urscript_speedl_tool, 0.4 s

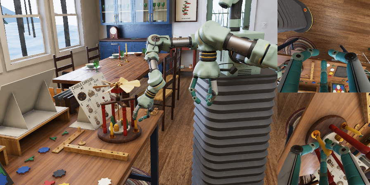R -29 558 1313, -48 87 8, -85 -49 17, 18, tips 0 -23 147, 13 6 148, -12 6 148. L 236 313 877, -1 100 0, 36 1 -93, 30, tips 0 23 147, 20 -11 146, -20 -11 147. Base. Camera 672, -1 30 95, 100 3 0

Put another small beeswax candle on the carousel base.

speedl(in_tool([0.001, -0.007, 0.012, 0.00, 0.00, 0.00]), a=5) # right
rq_move(249) # right
set_thumb([0.000, 0.000, 0.000]) # right
set_index([0.000, 0.000, 0.000]) # right
set_middle([0.000, 0.000, 0.000]) # right
speedl(in_tool([0.000, 0.000, 0.000, 0.00, 0.00, 0.00]), a=5) # left
rq_move(200) # left
set_thumb([0.000, 0.000, 0.000]) # left
set_index([0.000, 0.000, 0.000]) # left
set_middle([0.000, 0.000, 0.000]) # left
set_base([0.000, 0.000, 0.000])
